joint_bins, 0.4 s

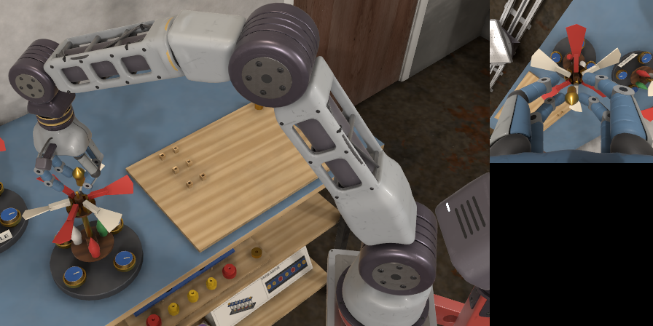R joints 7 27 83 0 69 -7, 880 -77 1081, 0 0 -100, 100 0 0, 34, tips 19 -25 146, 18 25 147, -18 18 147, -18 -18 147. Torso joints 390. Camera 484 620 1906, 8 -68 -73, -99 -12 0

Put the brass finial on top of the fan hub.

125 130 127 128 126 132 68 128 128 128 128 128 128 128 128 128 128 128 128 128
